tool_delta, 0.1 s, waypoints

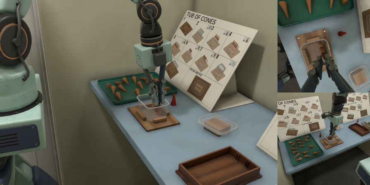R 61 406 838, 12 99 6, 91 -14 40, 10. Camera 476, 0 42 91, 100 0 0

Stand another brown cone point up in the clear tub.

R500501491500500500501
